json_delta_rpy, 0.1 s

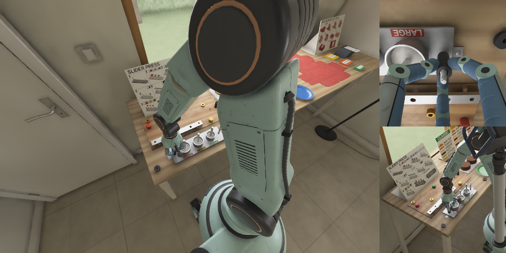R 315 104 70, -3 2 -100, 53 85 0, 15, tips 0 -14 146, 15 8 146, -14 8 146. Base. Head -30 55. Camera 34 174 670, 50 -29 -82, -50 -87 0

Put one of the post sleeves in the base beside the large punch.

{"arm": {"position": {"x": -0.1, "y": -0.1, "z": -3.0}, "grip": 0.00}}
